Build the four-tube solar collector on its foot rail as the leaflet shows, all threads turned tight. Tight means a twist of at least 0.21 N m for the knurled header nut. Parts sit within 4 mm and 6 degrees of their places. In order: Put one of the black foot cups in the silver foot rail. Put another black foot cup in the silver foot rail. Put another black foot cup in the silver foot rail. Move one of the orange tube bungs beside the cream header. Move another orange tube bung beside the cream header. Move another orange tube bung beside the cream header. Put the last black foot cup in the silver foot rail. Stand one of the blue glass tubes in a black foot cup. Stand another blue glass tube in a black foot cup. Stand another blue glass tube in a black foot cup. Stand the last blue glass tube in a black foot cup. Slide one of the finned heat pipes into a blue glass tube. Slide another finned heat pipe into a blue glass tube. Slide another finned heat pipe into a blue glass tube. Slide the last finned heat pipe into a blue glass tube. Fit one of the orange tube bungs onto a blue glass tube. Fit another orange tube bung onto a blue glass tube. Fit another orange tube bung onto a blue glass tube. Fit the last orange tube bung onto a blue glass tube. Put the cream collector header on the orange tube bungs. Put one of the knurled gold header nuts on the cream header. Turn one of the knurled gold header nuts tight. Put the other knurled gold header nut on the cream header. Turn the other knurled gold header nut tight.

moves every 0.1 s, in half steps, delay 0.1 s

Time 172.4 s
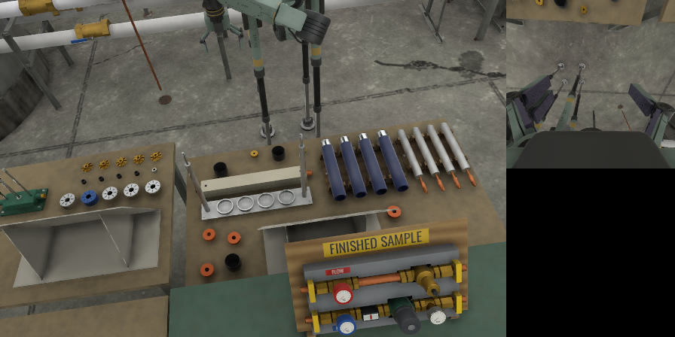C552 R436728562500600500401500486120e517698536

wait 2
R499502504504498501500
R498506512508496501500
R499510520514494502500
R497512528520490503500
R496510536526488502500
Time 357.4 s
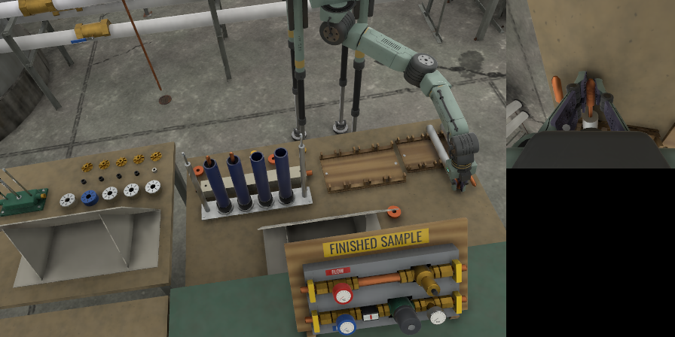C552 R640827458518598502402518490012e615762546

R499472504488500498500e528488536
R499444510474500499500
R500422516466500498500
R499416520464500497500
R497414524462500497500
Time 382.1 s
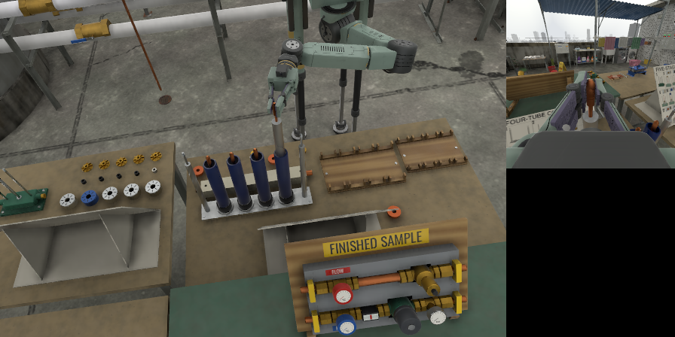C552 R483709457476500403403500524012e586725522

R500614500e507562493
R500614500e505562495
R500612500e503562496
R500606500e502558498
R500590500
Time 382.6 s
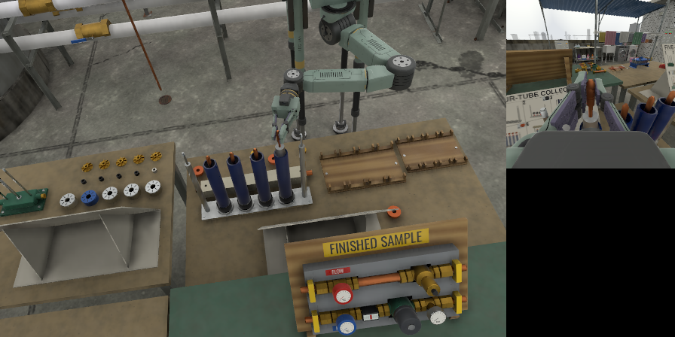C552 R483739457476500403403500524012e588741520

R500572500e502538502
R500538500
hold
hold
hold
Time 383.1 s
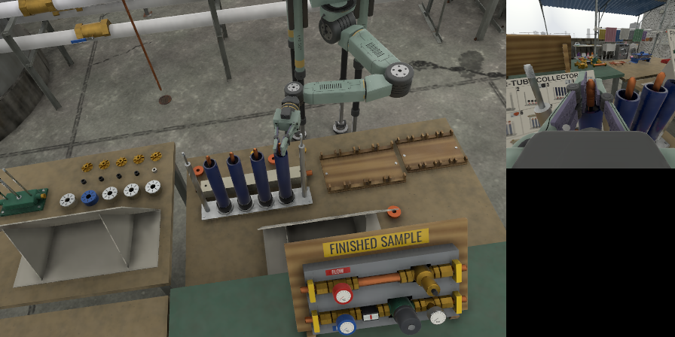C552 R483751457476500403403500524012e588749520

hold
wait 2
R502504500498500500500
R502506500
R502506500
R500504500
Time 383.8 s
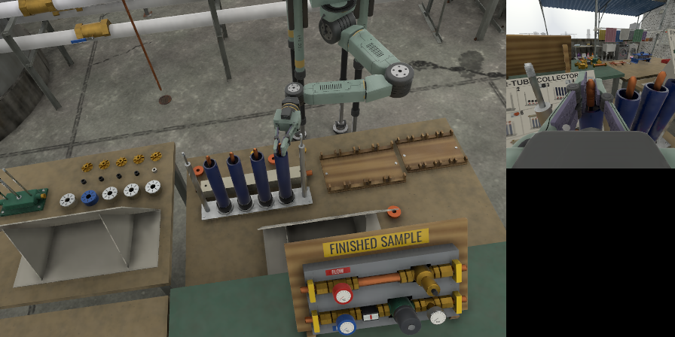C552 R483752457476500403403500524012e588750521

R500502500500500500512
hold
hold
hold
R501500504
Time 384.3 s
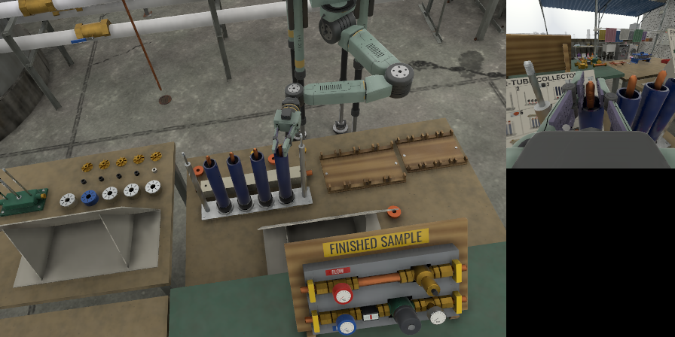C552 R483752457476500403403500524024e588750521

R507494527
R514484550e513490508
R513468554e513480506
R511452542e509474505
R505434525e504466501
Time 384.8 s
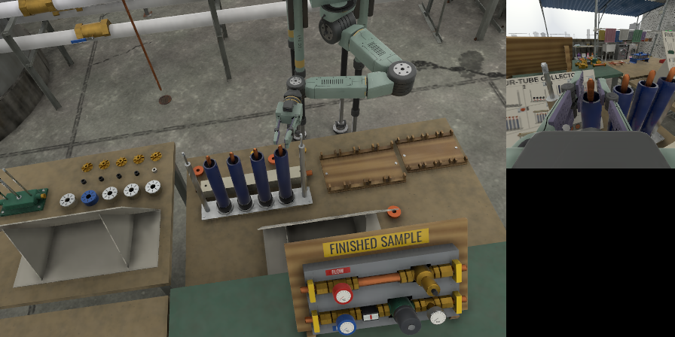C552 R485749465476500403403500524024e591748522

R503420510e498456500
R500422502e498458498
R498438500e496466499
R500460500e498478500
hold
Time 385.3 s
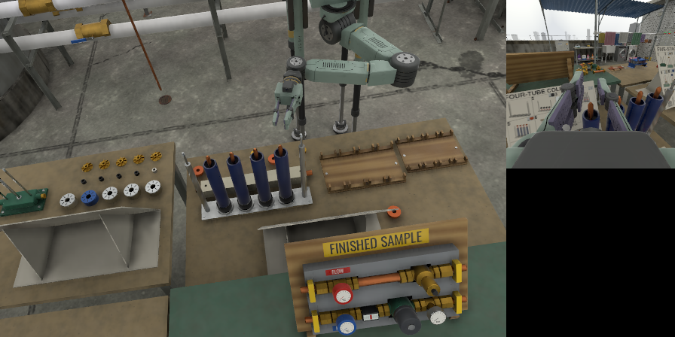C552 R486731468476500403403500524024e591738522

hold
hold
hold
hold
R498502500
R498506500
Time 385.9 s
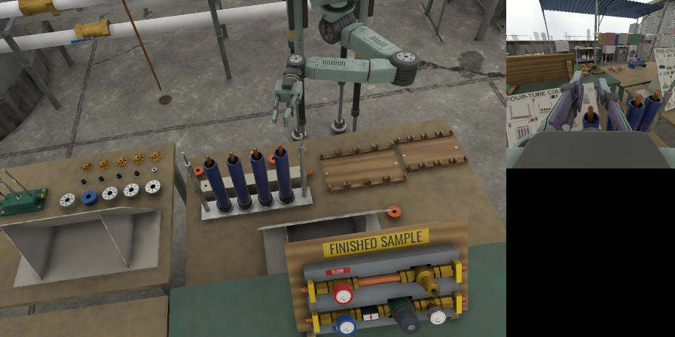C552 R486730468476500403403500524024e591738522

hold
hold
hold
B500499500
B502495500
B505487500
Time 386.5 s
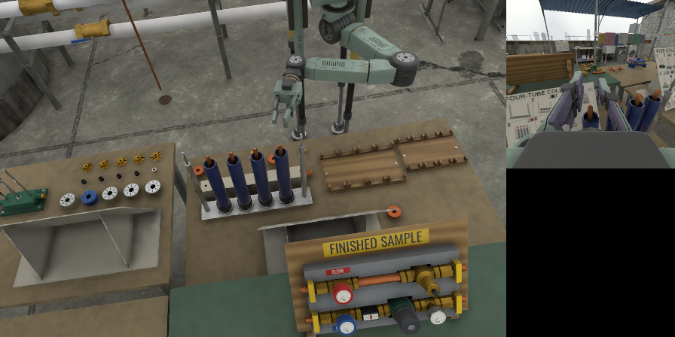C552 R486730468476500403403500524024e591738522

B508477500
B510470500
B511465500
B512463500
B512463500
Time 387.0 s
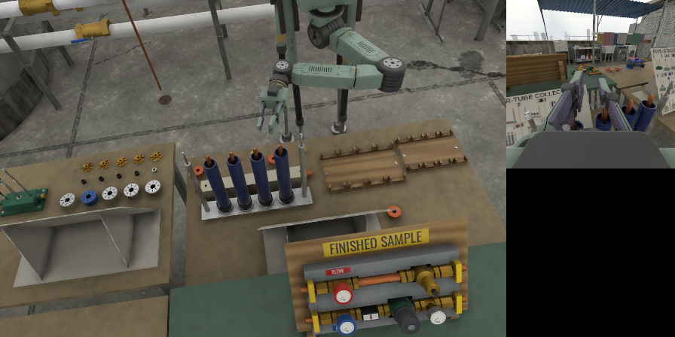C552 R472730462476500403403500524024e579738516

B511466500
B509471500
B507478500
B505486500
hold
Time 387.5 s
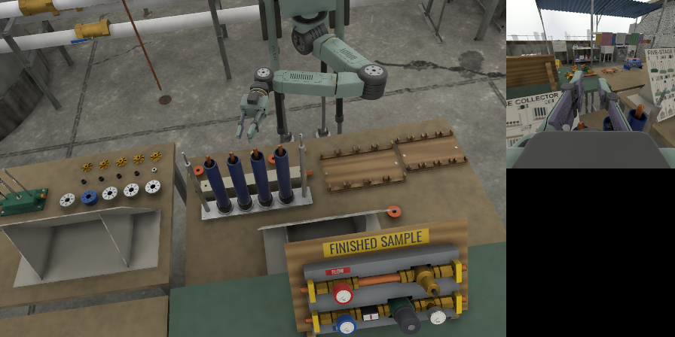C552 R457730455476500403403500524024e563738509

R504498501
hold
hold
hold
hold
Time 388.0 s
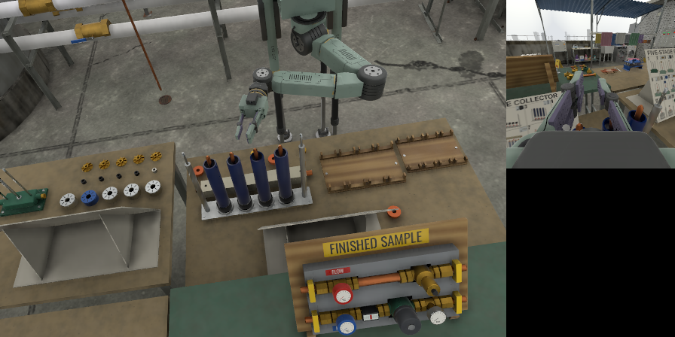C552 R457730455476500403403500524024e562738509

R482522512510498499538
R460548525522494499500
R445568535533492498500e419510459
R441576539537492497500e410512462
R440578541537492497500e403520467
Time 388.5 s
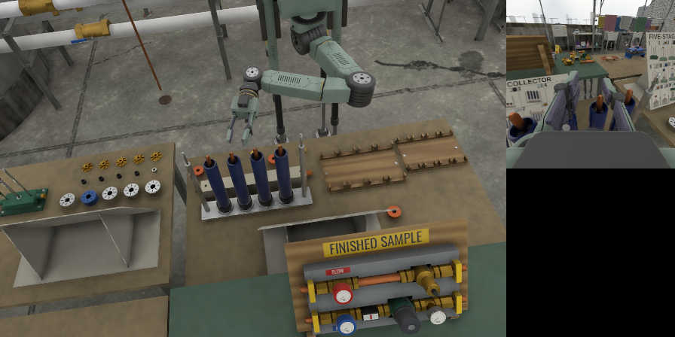C552 R449741460480516404402497520043e552740504

R438580540535492496500e405530473
R436582540537492497500e404534479
R441578539536492499500e409536486
R440578541536492499500e416518491
R438578540537492497500e422486494
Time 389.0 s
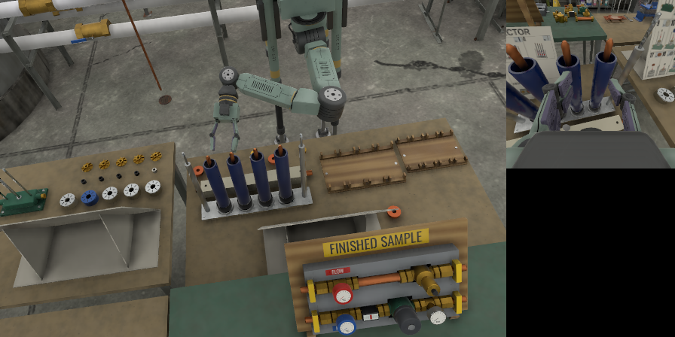C552 R433762471487547413401494512062e528748497

R438578542537492497500e428460497
R438580542537492497500e429456501
R440578541536492499500e435456504
R440576541536494499500e437480506
R440576543538494499500e436516508
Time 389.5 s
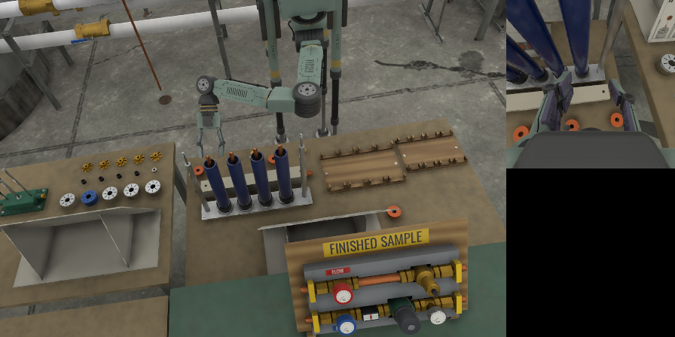C552 R417782482495573431400495502062e508740497

R438578542538494499500e436544512
R438578542536492499500e438550514
R440576541536492499500
R440574541536494499500
R445568537533494498500
